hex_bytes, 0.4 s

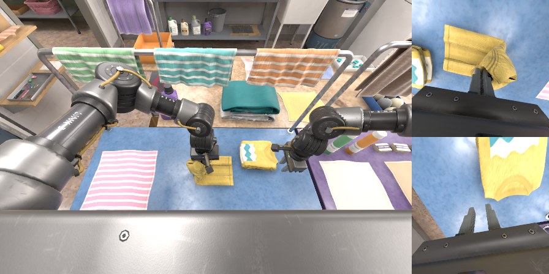R 340 645 252, 1 100 0, 1 0 100, 24. L 3 654 274, 7 100 1, -100 7 1, 3. Base. Head 0 58. Camera 1626, 0 85 53, 100 0 0

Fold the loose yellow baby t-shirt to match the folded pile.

800800800800800800C757F26808E27B680C7FDFC7800800800800800
